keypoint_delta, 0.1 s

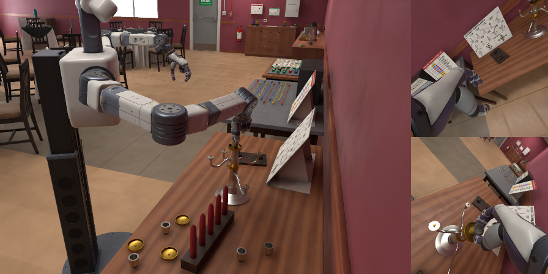R 129 507 1131, 0 100 -1, 6 1 100, 21, tips 12 30 123, 23 66 125, 6 65 124, -10 40 61, -21 39 56. L -133 395 1698, 0 100 0, -97 0 24, 55, tips 15 -12 125, 24 -82 125, 6 -82 126, -10 -40 66, -21 -39 59. Base. Camera 769, 1 40 92, 100 -2 0

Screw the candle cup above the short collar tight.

R498499501492500518510500483t507524492i499488497m500489496r500500498l500501498 L500500500495500502503500499t500500500r500500500l500500499 B500500500
